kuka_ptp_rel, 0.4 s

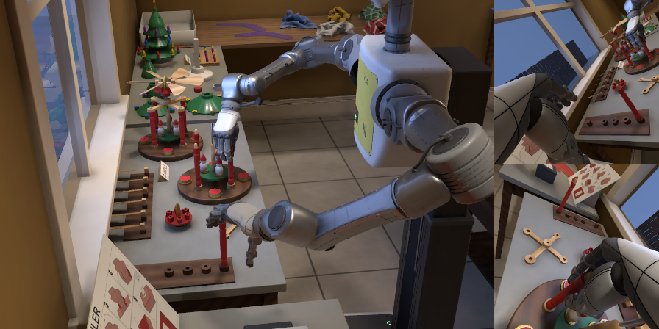R joints 21 75 -36 128 82 -50 -18, 487 -287 141, -2 2 -100, 41 91 1, 13, tips 16 36 135, 26 68 135, 6 62 135, -11 46 61. L joints -3 106 -35 129 31 15 40, 472 351 253, 27 -32 -91, -58 70 -42, 104, tips 9 10 133, 25 -112 135, 6 -113 135, -11 -113 131. Torso joints 776. Base. Camera 468 1440 1015, -2 -89 -47, -100 3 -2

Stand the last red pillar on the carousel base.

R: PTP_REL {A1 1.67, A2 2.48, A3 2.13, A4 1.91, A5 3.34, A6 -1.30, A7 1.36}
R: GRIP(29.4)
R: SET_thumb({thumb_x -1.4, thumb_y -9.3, thumb_z 0.3})
R: SET_index({index_x 0.2, index_y 8.4, index_z 0.1})
R: SET_middle({middle_x 0.0, middle_y 11.7, middle_z 0.1})
R: SET_ring({ring_x 0.0, ring_y -2.1, ring_z 6.0})
